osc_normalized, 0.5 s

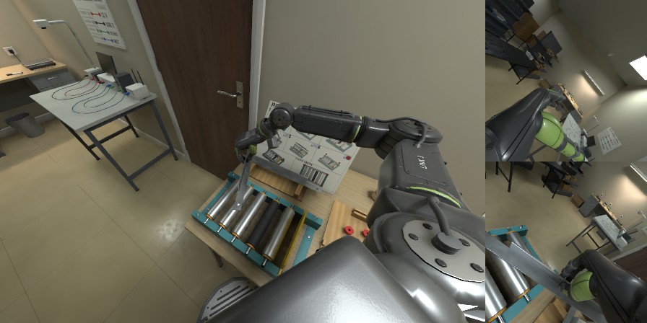R 479 -233 174, 1 0 -100, 59 81 1, 0, tips 15 39 124, 23 54 125, 6 53 126, -10 43 56, -22 41 51. L 382 341 622, 99 -15 3, -15 -99 -2, 96, tips 15 12 123, 21 -106 124, 4 -106 125, -13 -107 122, -28 -104 102. Base. Head -26 47. Camera 94 -35 627, 61 -30 -73, -43 -90 0

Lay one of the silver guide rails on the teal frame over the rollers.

[-0.232, -0.101, -0.048, -0.007, 0.003, 0.574, 1.00, 0.000, 0.000, 0.000, 0.000, 0.000, 0.000, 0.000, 0.000, 0.000, 0.000, 0.000, 0.000, 0.000, 0.000, 0.000, 0.003, -0.001, 0.000, 0.000, 0.000, 0.000, -1.00, 0.000, 0.000, 0.000, 0.000, 0.000, 0.000, 0.000, 0.000, 0.000, 0.000, 0.000, 0.000, 0.000, 0.000, 0.000, 0.000, 0.000, 0.000, 0.000, 0.000]
